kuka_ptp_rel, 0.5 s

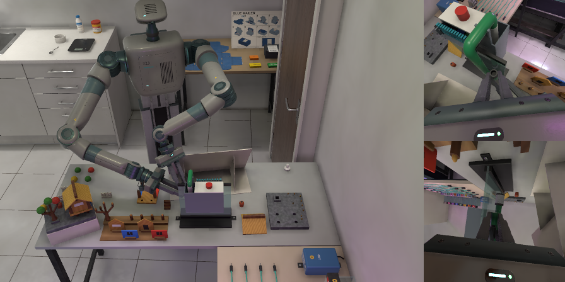R joints 57 39 -93 95 116 8 -52, 684 -16 150, 54 79 -27, -82 57 1, 19. L joints 91 4 -112 92 -121 83 118, 681 -14 197, 50 22 -84, 39 -92 -1, 20. Torso joints 812. Base. Camera 1949 -186 1491, -75 19 -63, 26 96 -2

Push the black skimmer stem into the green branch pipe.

R: PTP_REL {A1 1.15, A2 0.17, A3 -1.25, A4 0.57, A5 1.06, A6 0.69, A7 -0.23}
R: GRIP(0.4)
L: PTP_REL {A1 -0.87, A2 -0.17, A3 -0.39, A4 -0.51, A5 -0.79, A6 -0.38, A7 0.21}
L: GRIP(0.3)
